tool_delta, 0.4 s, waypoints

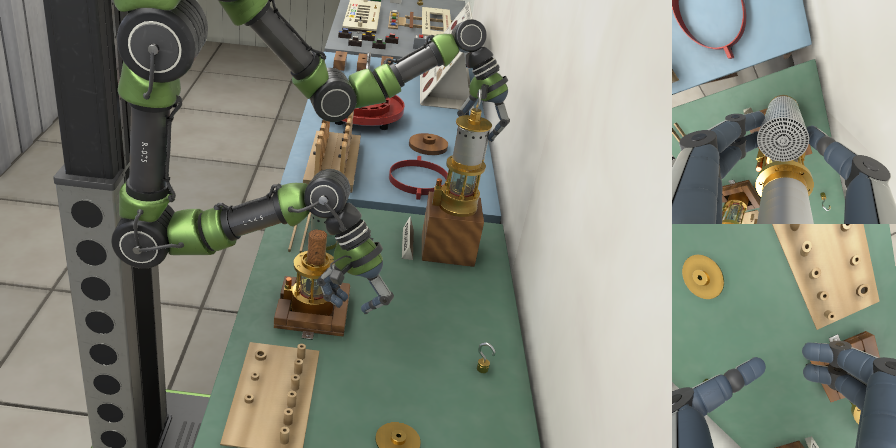R 99 880 1093, 0 100 0, -89 0 45, 34, tips 0 -26 130, 12 25 130, -12 25 131. L 412 769 1661, 0 100 0, 88 -1 -48, 40, tips 0 29 145, 12 -28 147, -12 -28 146. Base. Camera 1901, 4 54 84, 100 -8 0

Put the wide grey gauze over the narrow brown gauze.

R501500500500500500499t500500500i500499499m500500500 L444425454500500479486t500493498i500508498m500506499 B499500500
